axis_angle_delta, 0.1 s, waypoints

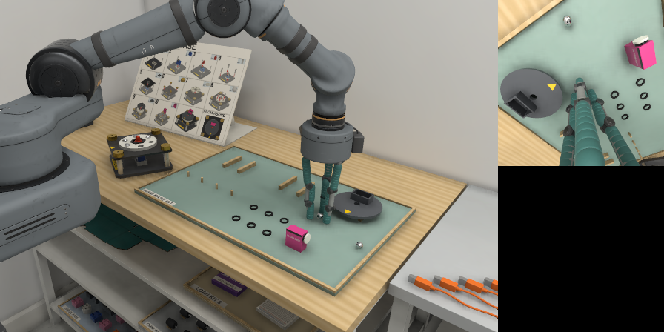R 546 -252 824, 0 -1 -100, -97 -22 0, 26. Camera -171 -648 1319, 69 58 -43, 64 -77 1

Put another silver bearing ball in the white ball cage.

position: 0.0 0.0 0.0; rotation: 0.88 -0.24 -0.40 0.6; gripper: 0.0
